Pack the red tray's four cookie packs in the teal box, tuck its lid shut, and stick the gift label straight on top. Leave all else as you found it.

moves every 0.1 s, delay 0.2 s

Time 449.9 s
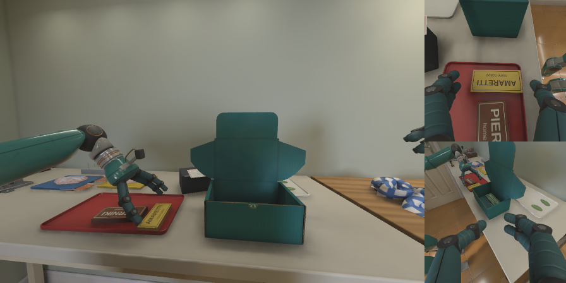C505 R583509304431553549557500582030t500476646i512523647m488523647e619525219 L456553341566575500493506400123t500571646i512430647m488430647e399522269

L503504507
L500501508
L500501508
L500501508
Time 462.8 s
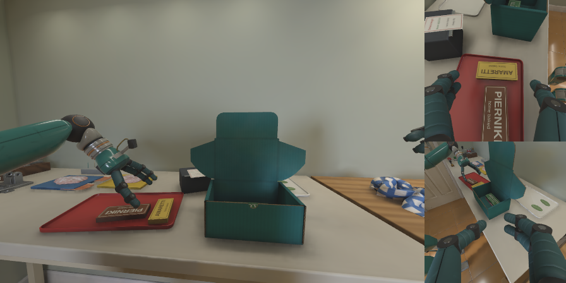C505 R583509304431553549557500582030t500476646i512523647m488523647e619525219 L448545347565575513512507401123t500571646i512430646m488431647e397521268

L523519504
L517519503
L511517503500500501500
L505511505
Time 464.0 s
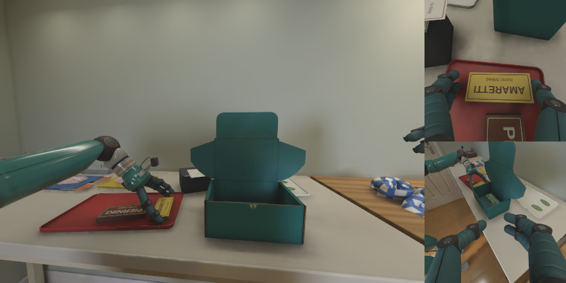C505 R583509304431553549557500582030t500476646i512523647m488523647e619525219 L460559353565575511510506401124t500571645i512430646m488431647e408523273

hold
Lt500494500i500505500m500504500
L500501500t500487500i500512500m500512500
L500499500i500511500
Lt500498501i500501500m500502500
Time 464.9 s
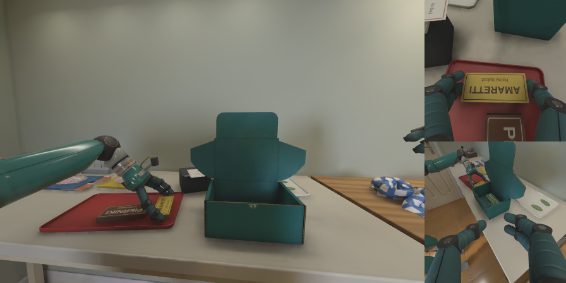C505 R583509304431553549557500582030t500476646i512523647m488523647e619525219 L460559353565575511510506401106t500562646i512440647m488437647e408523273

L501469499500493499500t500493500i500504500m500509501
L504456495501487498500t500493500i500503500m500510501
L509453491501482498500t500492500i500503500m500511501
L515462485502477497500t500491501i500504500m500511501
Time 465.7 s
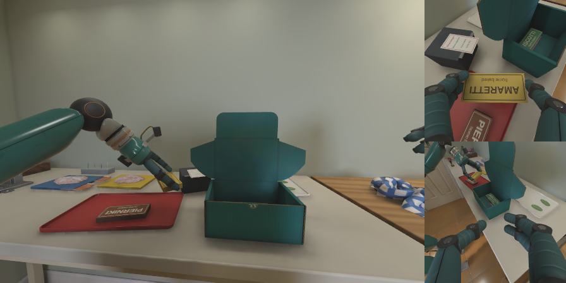C505 R583509304431553549557500582030t500476646i512523647m488523647e619525219 L467535346556571542552509415099t500559646i512447647m488439647e401529265

L530488480502473497500
L540492486500474498500
L551496492498475500500t500492500i500502500m500509501
L558500499496478501500t500493500m500508501
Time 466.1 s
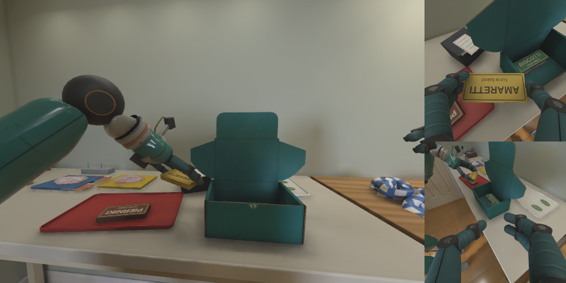C505 R583509304431553549557500582030t500476646i512523647m488523647e619525219 L479529337538567564582508444099t500559646i512447647m488439647e408537262

L560503504495481502500i500501500
L560505506495483502500t500494501m500507501
L556504506495484501500t500495501i500500499m500506501
L545503504496488501500t500496501
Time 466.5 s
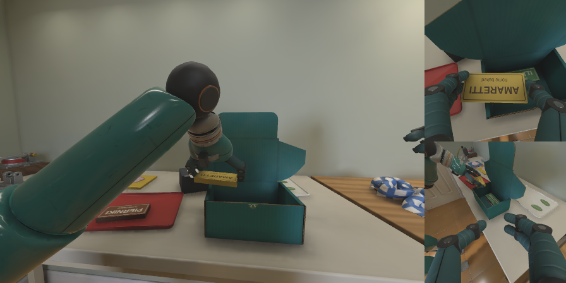C505 R583509304431553549557500582030t500476646i512523647m488523647e619525219 L504530337515571568596506472099t500559645i512447647m488439646e436534270

L532503503497492501500i500499500e534480503
L516502502498495500500t500496501m500505501
Lt500497500i500498500
Lt500496500i500500501m500506501
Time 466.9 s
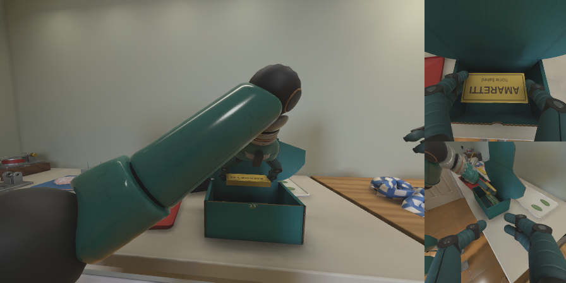C505 R583509304431553549557500582030t500476646i512523647m488523647e619525219 L521531338503575566599507488100t500560646i512446647m488439646e459525272

L500500500500501500500t500492501i500503500m500509501
L500502501t500490501i500505500m500510501
L501514507500500500500i500504500
L501528512500499500500t500490501i500504500m500511501
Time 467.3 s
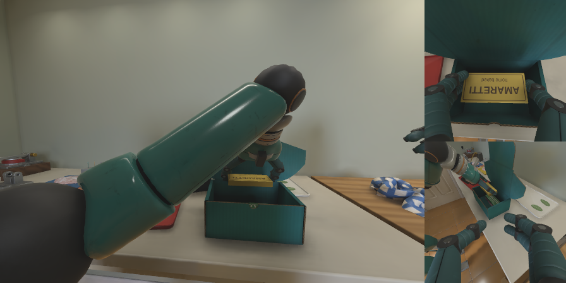C505 R583509304431553549557500582030t500476646i512523647m488523647e619525219 L522531338503576565599506489100t500559646i512447647m488439646e461524272

L501534512t500491501m500509501
L500533510t500492501i500503500m500508501
L500529506t500494501i500501500m500507501
L500525503t500495501i500499500m500506501e496506497
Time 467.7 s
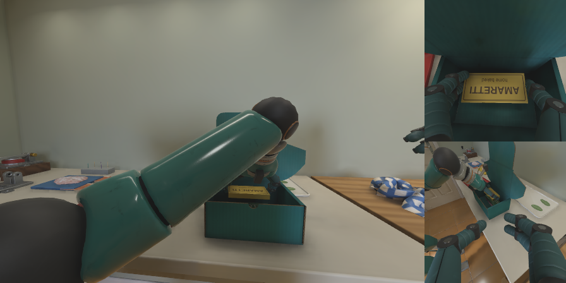C505 R583509304431553549557500582030t500476646i512523647m488523647e619525219 L522543343502576565599506490099t500559646i512447647m488440646e460527271

L500514501t500496501m500505501
Lt500497500i500499500m500504501
L500501500i500499500
Lt500495500m500507501
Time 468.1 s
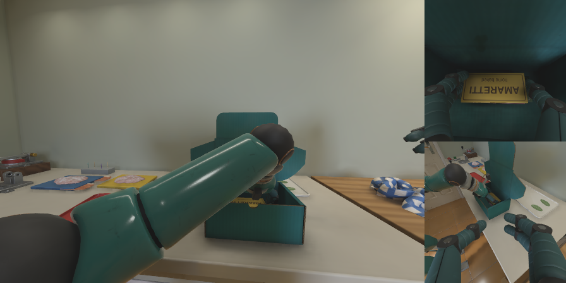C505 R583509304431553549557500582030t500476646i512523647m488523647e619525219 L522551344502575566599506490100t500560646i512447647m488439646e459529269

Lt500496501i500501500m500506501
L500501500t500499500m500502500
L500502500t500501500i500499500m500499500
Lt500502500i500497500m500498500
L500499499t500503500i500496500m500497500
L500487496t500505500i500495500m500496500
L500471493t500512500i500485500m500489500
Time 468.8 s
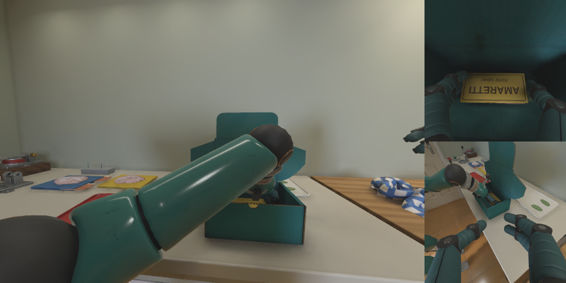C505 R583509304431553549557500582030t500476646i512523647m488523647e619525219 L522551344503575566599506490104t500561645i512445647m488436646e459530269

L499458490t500513499i500483498m500486497
L496455488i500485498m500492499
L481462488502499500500t500506499i500492498e489496507
L464472490504498501500e475505505
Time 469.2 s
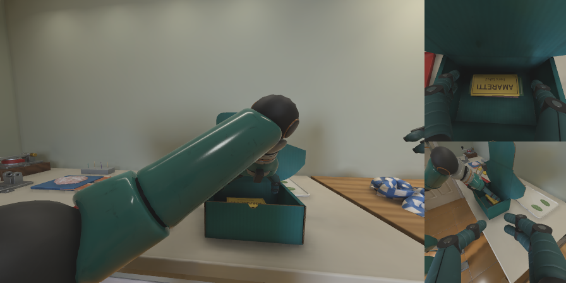C505 R583509304431553549557500582030t500476646i512523647m488523647e619525219 L522538341503575566599506489126t500574645i512429646m488424645e460527270

L451486491505497501500e464515500
L445495492506497500500e458520495
L443500493506497500500e455520492
L442500494505497501500e455518489
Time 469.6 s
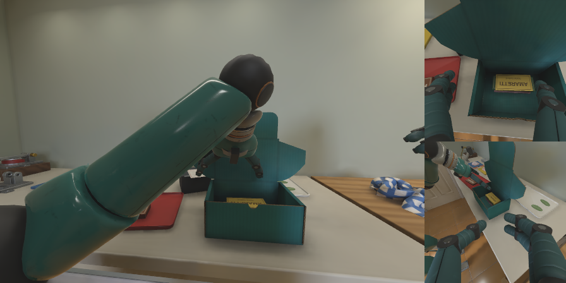C505 R583509304431553549557500582030t500476646i512523647m488523647e619525219 L505528336500571570600507493126t500579644i512424645m488423645e450529272

L442503495504496501500e456516487
L443506496502495500500e457514484
L445511497500495500500e461512482
L444513498499494500500e463510480
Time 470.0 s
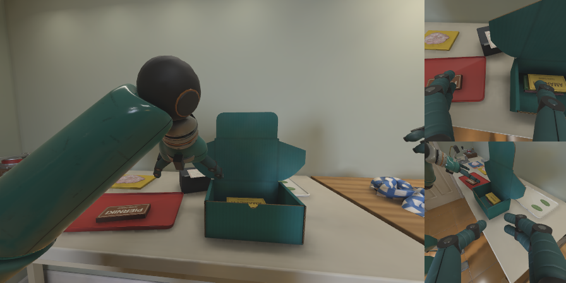C505 R583509304431553549557500582030t500476646i512523647m488523647e619525219 L479528334497566575600507499126t500579644i512423645m488423645e430537267

L444516498498493500500e464509479
L445515499498493500500e466507478
L447517499497494499500e469506476
L452519499497495499500e473506476
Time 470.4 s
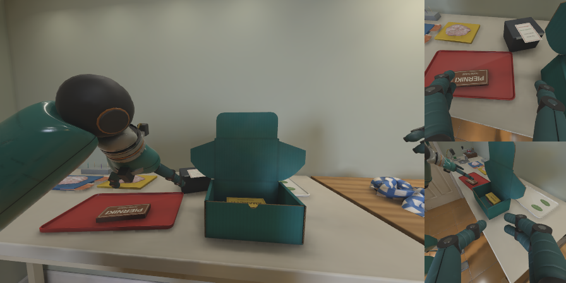C505 R583509304431553549557500582030t500476646i512523647m488523647e619525219 L454534333490567573600506508126t500579644i512423645m488423645e413542258

L468522499499496500500e481506479
L486523499
L496514500500499500500
L499505500
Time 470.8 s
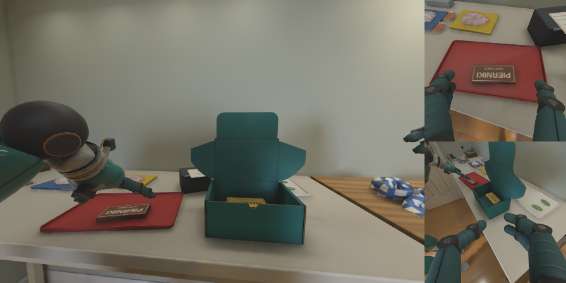C505 R583509304431553549557500582030t500476646i512523647m488523647e619525219 L437543332486569571599506514126t500579644i512423645m488423645e402545248

hold
hold
L498506510
L496512520500499500500
L495516524
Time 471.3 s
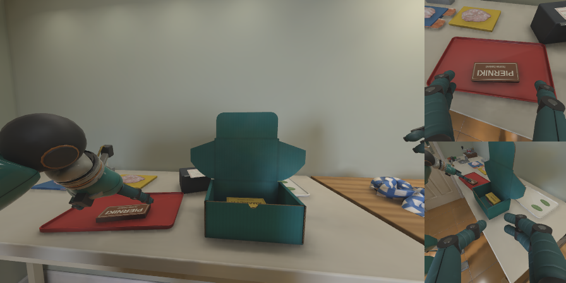C505 R583509304431553549557500582030t500476646i512523647m488523647e619525219 L436546332486569571599506514126t500579644i512423645m488423645e401546246

L496518524500499500500
L496519519
L497517512e500499501
L498515506
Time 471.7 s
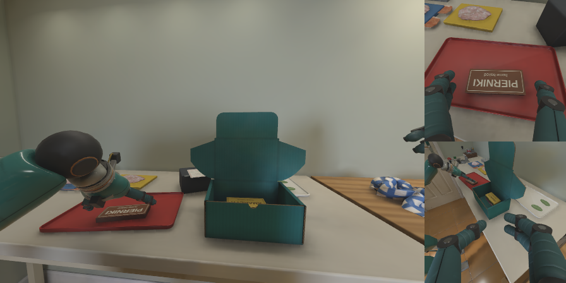C505 R583509304431553549557500582030t500476646i512523647m488523647e619525219 L435552342485570570599506516126t500579644i512423645m488423645e403546248

L499512502
L500507500
Lt500499500
hold
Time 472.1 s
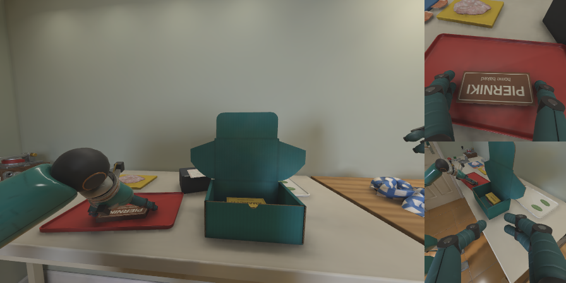C505 R583509304431553549557500582030t500476646i512523647m488523647e619525219 L434559346485569570599506516126t500579644i512423645m488423645e403546247

hold
L500500500t500489502i500508502m500510502
L500499500t500487502i500511502m500513502
Li500508501m500508501
Lt500498501i500505500m500501500
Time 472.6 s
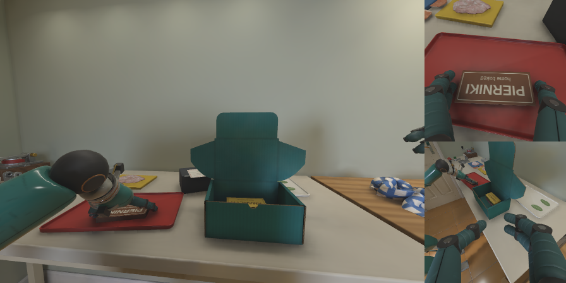C505 R583509304431553549557500582030t500476646i512523647m488523647e619525219 L434559346485569571599505516126t500577644i512425645m488425646e403546247

L499500500t500498502i500500501m500502501
L500497500t500495503i500502501m500506502
L500485500498500501500t500491503i500505502m500509503
L502469501497501500500
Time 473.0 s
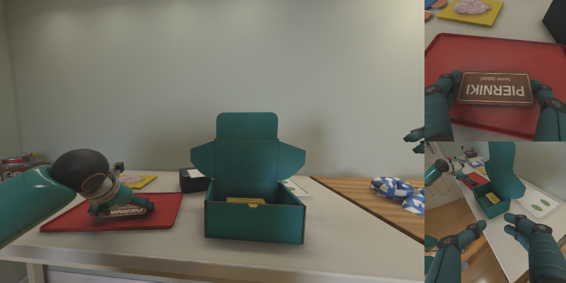C505 R583509304431553549557500582030t500476646i512523647m488523647e619525219 L434559346485569570599505516121t500571645i512434647m488431646e403546247

L510455499497502499500t500492502i500504501m500510502e502483524
L520451495498504499500e507481528
L536460491500505500500i500502500e516488524
L549474487502505501500t500493501m500510502e524495518
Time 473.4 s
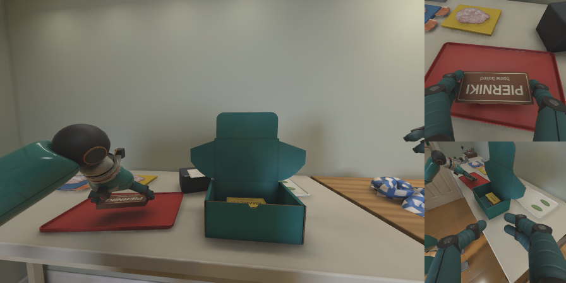C505 R583509304431553549557500582030t500476646i512523647m488523647e619525219 L436547345486572568599505514116t500568647i512438649m488432647e404542253

L555482486504505501500e528499513
L556485485505506501500t500493501i500502500m500512502e530499511
L557488485504506501500e531499511
L558489488504506500500e534497512
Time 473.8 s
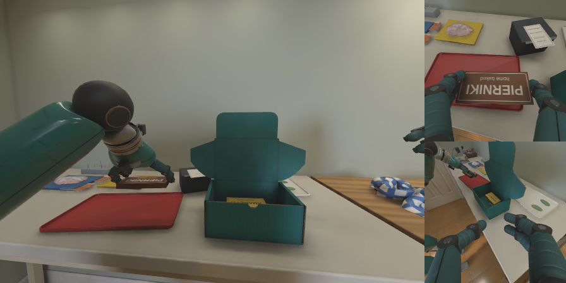C505 R583509304431553549557500582030t500476646i512523647m488523647e619525219 L455533340491570571600506507114t500567646i512440649m488432647e413539262

L559493492502505500500e538495511
L560497497500505500500e541492511
L560501502499504500500e542489510
L559505505498503499500e542488508
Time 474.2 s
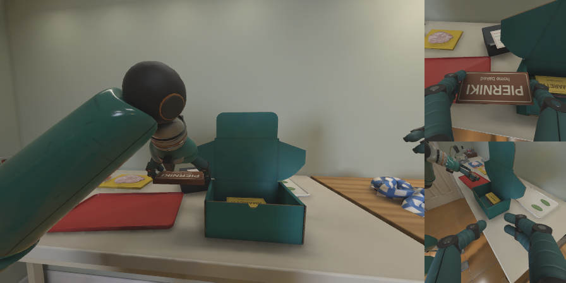C505 R583509304431553549557500582030t500476646i512523647m488523647e619525219 L480529335497566575600507498113t500568646i512442649m488433646e428537267

L558505507498503499500e542485506
L555505507497504500500e541484504
L544504505e533486502
L532504503499502499500e523489501
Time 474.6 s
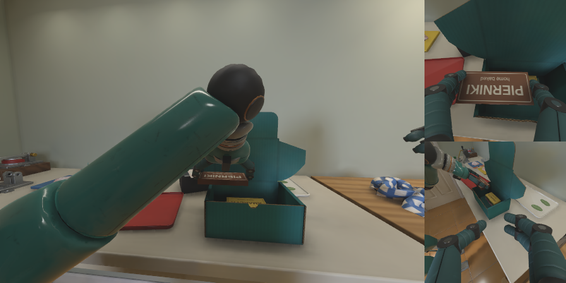C505 R583509304431553549557500582030t500476646i512523647m488523647e619525219 L507530337501568574600506493113t500568646i512442649m488433646e447531271

L516501502
L504500500
L500500500
hold
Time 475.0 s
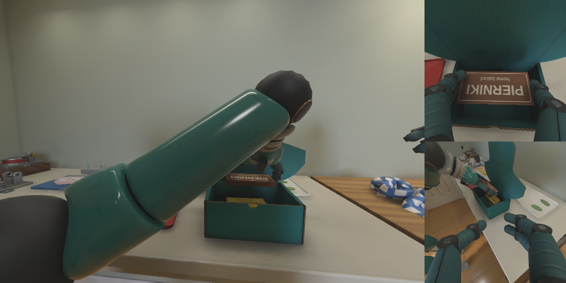C505 R583509304431553549557500582030t500476646i512523647m488523647e619525219 L522531338503569572599506490113t500568646i512442649m488433646e458527272

L500502501
L500511507m500512503
L501521513
L501527513
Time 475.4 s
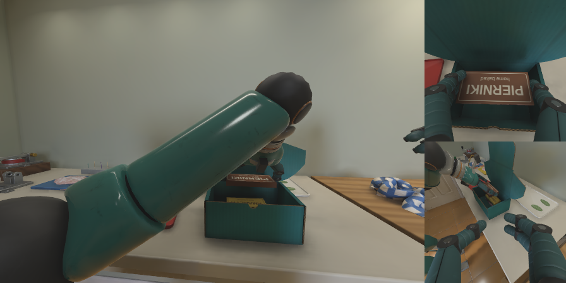C505 R583509304431553549557500582030t500476646i512523647m488523647e619525219 L522532339504569572599506490113t500568646i512442649m488433646e458527271

L500528509
L500525505
L500520503
L500512501
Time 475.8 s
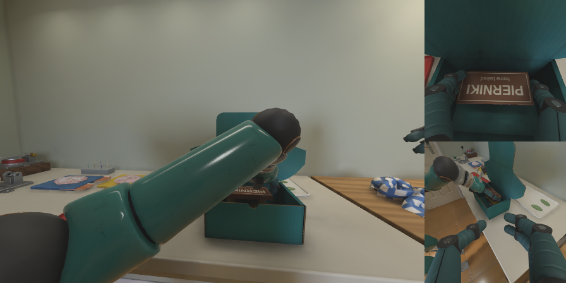C505 R583509304431553549557500582030t500476646i512523647m488523647e619525219 L522543344503569572599506490113t500568646i512442649m488433647e458529270

hold
L500500500
hold
Lt500495501m500510502
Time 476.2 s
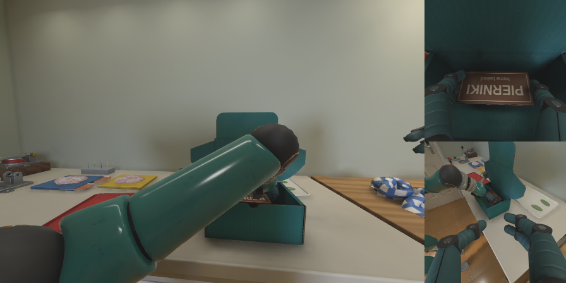C505 R583509304431553549557500582030t500476646i512523647m488523647e619525219 L523548344504569572599506490113t500568646i512442649m488433647e457531268

L499501500t500498500m500503501
L499502500t500501500i500499500m500499500
Lt500502500i500497500m500498500
L500499500t500503500i500496500m500497500
L500487497t500503500i500495500m500496500e500494505
L500474493t500507499i500488498m500492498e500491507
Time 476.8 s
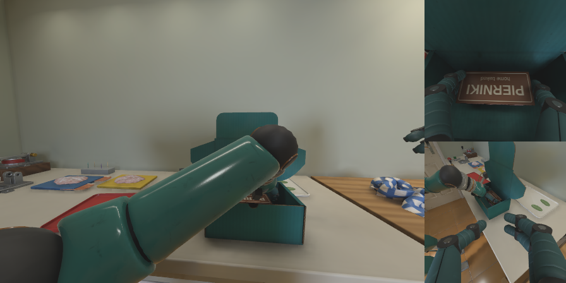C505 R583509304431553549557500582030t500476646i512523647m488523647e619525219 L522548344504569572599506490117t500570645i512441649m488431646e457532268

L500464490i500488498m500495499e503489508
L500462488i500490497
L500466490
L500475493
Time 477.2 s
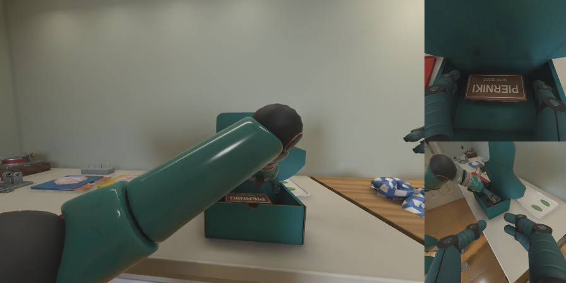C505 R583509304431553549557500582030t500476646i512523647m488523647e619525219 L522538341504569572599506490126t500577645i512429647m488424645e457529270

L500487497t500499500
L500496499
Li500499500
hold
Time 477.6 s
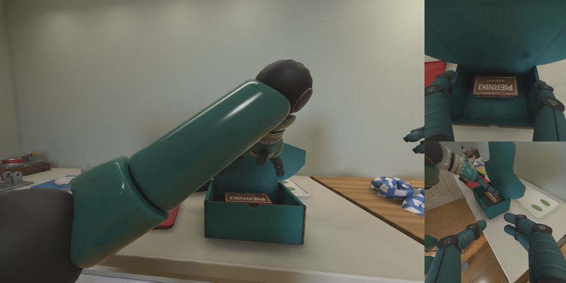C505 R583509304431553549557500582030t500476646i512523647m488523647e619525219 L522527338504569572599506490126t500578644i512424646m488423645e459525272

R500500501 L498499499500501500500t500494501i500504501m500504501
R499501508500498501500 L487494497501505499500t500487501i500513501m500512501
R498503516501497501500 L473490494501511498500t500487501m500511501
R497504522501496501500 L461486492502516496500t500490500i500512500m500513500e452516501
R497505524501495502500 L454482492503520495500t500493500i500512500m500512500e442515498
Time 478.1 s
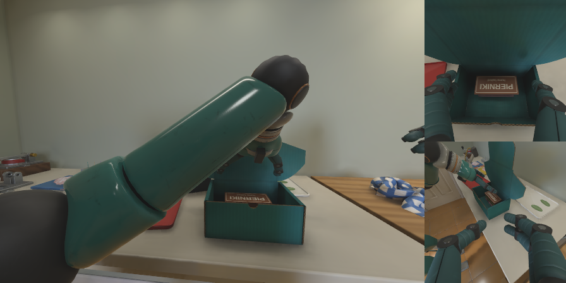C505 R583509306430553548556501583030t500476646i512523647m488523647e619525220 L519526337506569572599505487125t500571646i512429647m488429646e456526272

R497505527501495502500 L450482495503523495500t500494500i500512500m500512500e439513494
R497505530502494502500 L448484499503525495500t500495500i500512500m500512500e438510489
R496507532502494502500 L450489505503525494500t500495500i500512500m500512500e441506486
R495506531501495502500 L453490511504525494500t500493500i500512500m500512500e448501486
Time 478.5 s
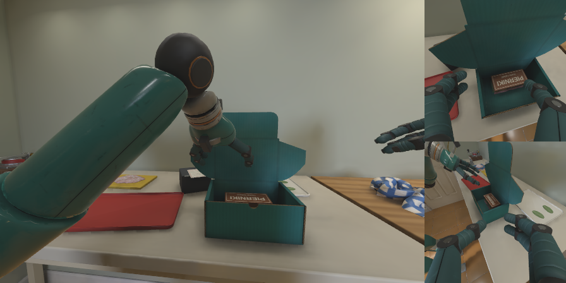C505 R582511316425550543550501587030t500476646i512523647m488523647e616523229 L501519334531564570591501459097t500559646i512445647m488445647e433533271

R495506531501495502500 L455493515504526494500t500492500i500512500m500512500
R495506531501496502500 L457495518503526494500t500491500i500512500m500512500
R492505530501497501500 L460496520504525493500t500491500i500512500m500512500
R491505528501497501500 L465496522504525493500t500491500i500512500m500512500
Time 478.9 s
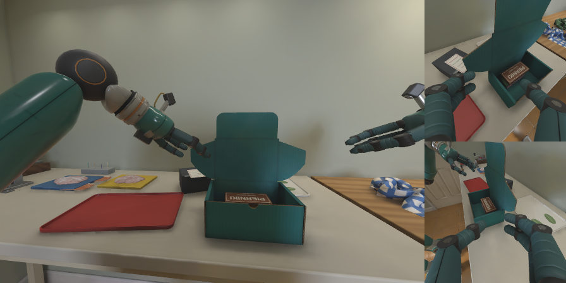C505 R579514330419546536541501591030t500476646i512523647m488523647e610519243 L480515338561557555568498427075t500551646i512459647m488459647e409534265

R491505524501498501500 L482499528504523494500t500491500i500510500m500511500
R493504519 L501502533504521495500t500489500i500505500m500505500
R494503516500499500500 L512506530503516497500t500488500i500504500m500504500
R495502515 L515505526503511498500t500487500
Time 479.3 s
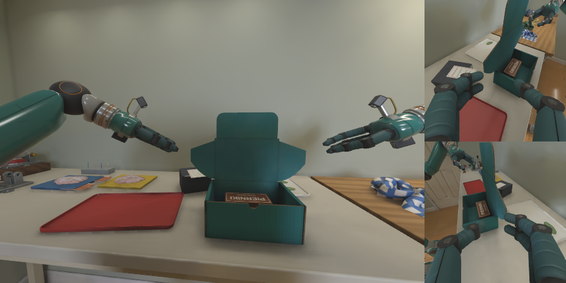C505 R575516342417544533537500593030t500476646i512523647m488523647e604512254 L467514348582548531536498407050t500540646i512473647m488473647e404526269

R496502510 L511504516501506499500t500498499i500504499m500504499
R498501504 L504502506500502500500t500499499i500501500m500501500
R499500500501500500500 Lt500497499i500501500m500501500
Lt500492499i500503500m500502500
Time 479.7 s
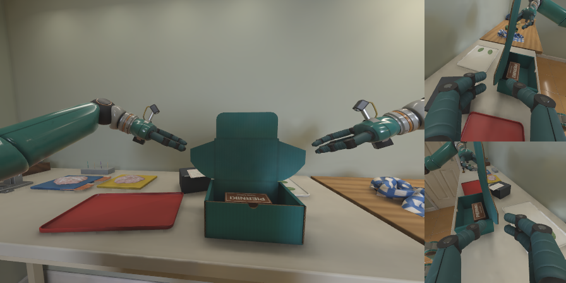C505 R573517347416544532535500593030t500476646i512523647m488523647e599507259 L472515358589544516518500402033t500528646i512477647m488477646e413515279

R500500500 Lt500490498i500506499m500505499
R496506502500501500500 L503507500500500500500t500499500i500498500m500499500
R490514503499502500500 L508514499t500502501
R486518504 L513517499
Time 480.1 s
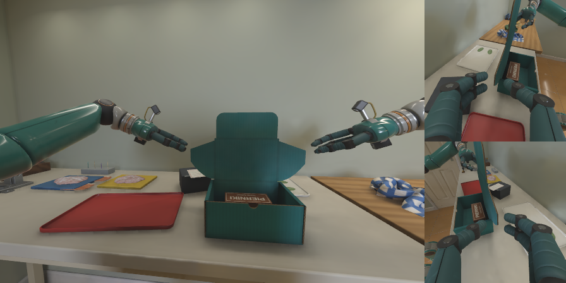C505 R573517348416544532535499594030t500476646i512523647m488523647e599508260 L473515359588544516518500402025t500522644i512480646m488480646e413515279

R484517505500501500500 L516515501
R483515506500501500500 L516512501
R484511506 L515510502
R489505505 L510506502
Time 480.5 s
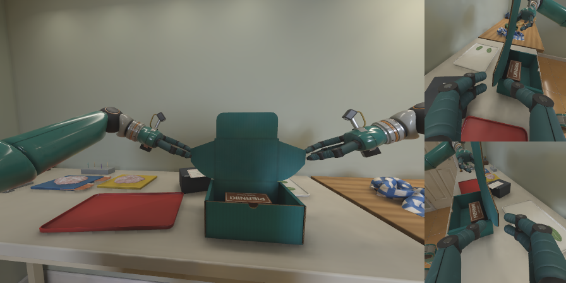C505 R567524349417544533537500593030t500476646i512523647m488523647e597513259 L478521358589544515517500402029t500524645i512477646m488478646e416518279

hold
hold
hold
R499501500t500505500i500494500m500494500 L501500500t500495500i500505500m500504500
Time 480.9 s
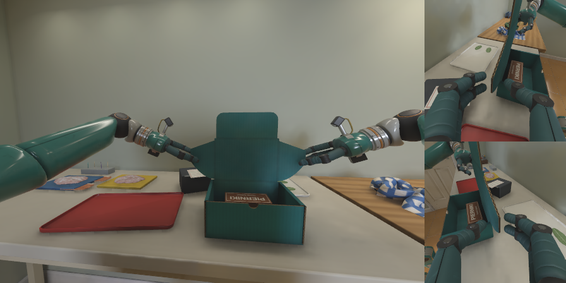C505 R562527351417544534538500593030t500476646i512523647m488523647e594514260 L482524359589544515517500402030t500524645i512477646m488478646e419519279

R498501501 L502501500
R498501501t500506500i500494500m500494500 L502501500499501500500t500495500i500505500m500504500
Rt500505500i500494500m500494500 Lt500495500i500505500m500504500
Rt500505500i500494500m500494500 L500500500500500500500t500495500i500505500m500504500
Rt500505500i500494500m500494500 L500500500t500495500i500505500m500504500
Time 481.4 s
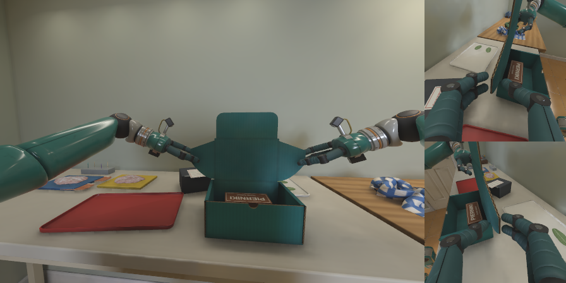C505 R562528351417544534538500593020t500481646i512518647m488518647e594514260 L483525359589544515517499401021t500519645i512481646m488481646e419519279

Rt500505500i500494500m500494500 Lt500495500i500505500m500504500
Rt500505500i500494500m500494500 Lt500495500i500505500m500504500
Rt500505500i500494500m500493500 Lt500495500i500505500m500504500
R500500499500501500500t500505499i500495499m500497499 Lt500495500i500505500m500504500
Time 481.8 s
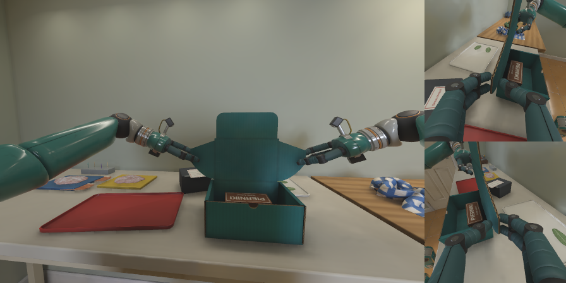C505 R561528351417544534538500593007t500487646i512511647m488511647e594514260 L483525359589544515517499401010t500513645i512487647m488485646e419519279

R500500496500504500500t500502499i500498499m500497498 L500500496501496501500t500495500i500505500m500504500
R498500492501507500500t500505497i500497498m500494497 L500501492501492501500t500499500i500502500m500501500
R496501486501511500500t500508496i500494497m500492496 L501501486501489500500t500497498i500502498m500503498
R494501483502514500500m500491496 L502502482502486499500t500494496i500504497m500505497
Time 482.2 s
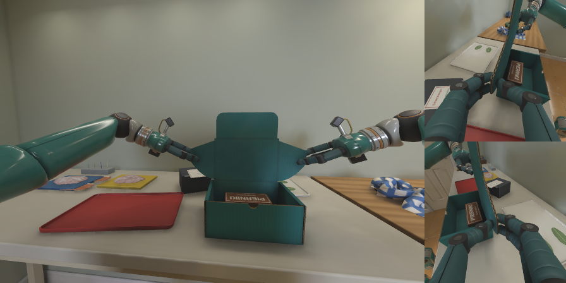C505 R561528351418544536540500592001t500490646i512507647m488509647e595517258 L483524359588544517519500402001t500508646i512492647m488489647e418520278

R491501481502517501500 L505502479502483499500t500492496i500506497m500507497
R488502481503518501500 L508502479502482499500
R484502482503519501500 L512503478503481499500
R481503483503519501500 L516503479503480499500t500494498
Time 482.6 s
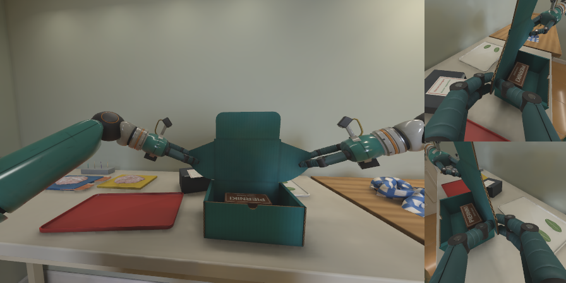C505 R560528345428543554559498581000t500491645i512506646m488509647e599530244 L483525352582543537540502408000t500507644i512492646m488488646e413533267

R478504486503519502500 L519504481503480499500
R477504490503519502500m500494498 L521505485502481499500i500507497
R477504493502519502500 L523505488501481499500
R478504496500519501500 L522504491501481499500m500502499
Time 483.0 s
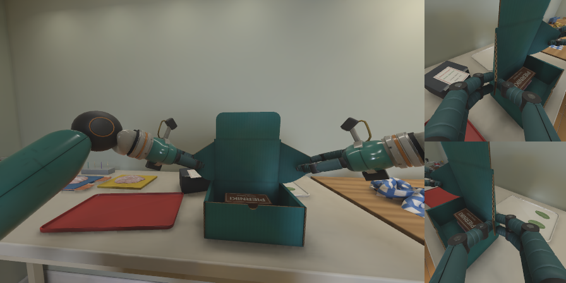C505 R554529338446539575580495560000t500491645i512507646m488507646e596543231 L488525344568539562566505425000t500507645i512491646m488491645e416546255

R480504498500517501500 L520504493500483499500
R484504500500513501500t500509496m500497499 L517504496500486500500
R488507499499509501500 L513507495500491500500
R492510496499505500500 L509511493499496500500t500492496i500509498m500500501
